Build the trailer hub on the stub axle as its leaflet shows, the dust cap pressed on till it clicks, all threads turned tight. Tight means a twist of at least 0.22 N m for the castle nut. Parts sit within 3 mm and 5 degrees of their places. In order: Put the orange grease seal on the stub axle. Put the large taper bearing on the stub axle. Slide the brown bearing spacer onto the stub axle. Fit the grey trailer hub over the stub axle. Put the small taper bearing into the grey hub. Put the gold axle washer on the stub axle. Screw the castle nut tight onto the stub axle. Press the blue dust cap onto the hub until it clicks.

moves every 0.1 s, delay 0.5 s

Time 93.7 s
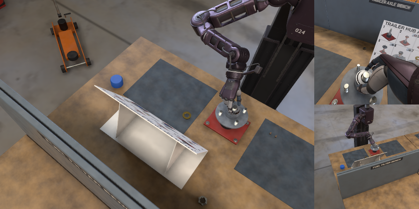C557 R577712382533589469435498424030t513510604i513568605m505537554r491536547l481535543e551687475

R501496500l501500501
Rr500500502
hold
hold
hold
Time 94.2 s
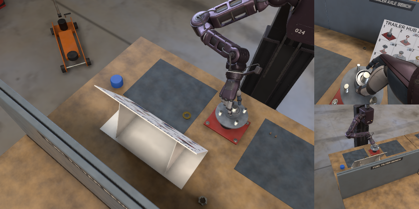C557 R577712382534589469435498424035t512507604i512572605m505537561r491534552l482533549e551687474

Rt500498500i500502500
Rt500493501i500508501
Rt500487500i500513500
Rt500485499i500513498
hold
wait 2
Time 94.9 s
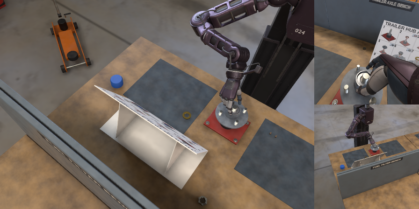C557 R577711382534589469435498424036t512506605i512573605m505537562r491534555l482533550e551686474

hold
hold
hold
hold
hold
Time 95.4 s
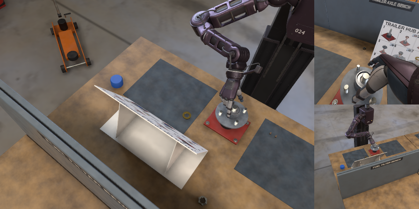C557 R577711382534589469435498424060t512490603i512588604m505537562r491534555l482533550e551686474

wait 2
R500491501t500506500i500493500
R496483502t500512498i500485493
R483483507501503500500t500515491i500484488
R468491513501508501500t500514487i500489488
R457503518502513501500t501510496i501498501
R452511520502517501500t501515497i502488498m500500498r500500498l500500499
R451517520503518501500t500501497i501499498m500500501r500500501l500500501
R451520520503518502500t500506499i501491496m500500499r500500499l500500499e497482522
R452524520503518502500t499493497i499506498m500500501r500500501l500500501
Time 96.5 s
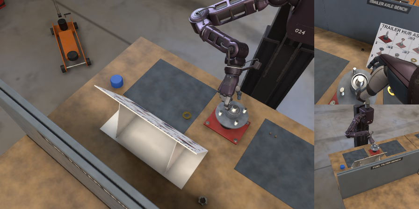C557 R573706383533589469433499425037t513504599i512571595m505537562r491534555l482533550e549683475

R455527519503518502500t499496498
R462531516502514501500
R470532512501508501500t500498499
R480531508
R490526504
